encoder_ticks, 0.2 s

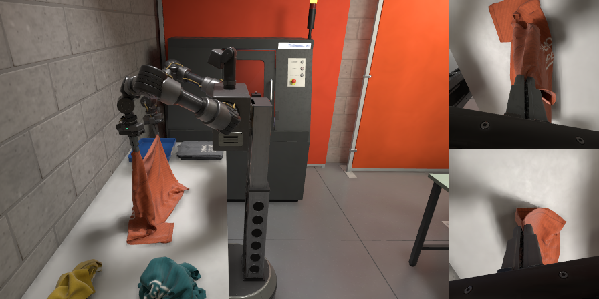R joints 112 28 -119 105 -70 24 74, 485 -228 301, -17 1 -99, -99 -1 17, 2. L joints 128 32 -122 110 -72 32 48, 478 260 403, -10 0 -99, 91 -42 -9, 2. Torso joints 857. Base. Camera 89 1522 934, -1 -92 -39, -100 1 1
3327,2367,692,3243,1253,2321,2887,2,3507,2414,662,3298,1229,2414,2593,2,857,0,0,2048

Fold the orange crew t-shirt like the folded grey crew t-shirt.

3364,2395,702,3332,1256,2331,2946,4,3563,2424,658,3360,1241,2454,2626,0,856,0,0,2048
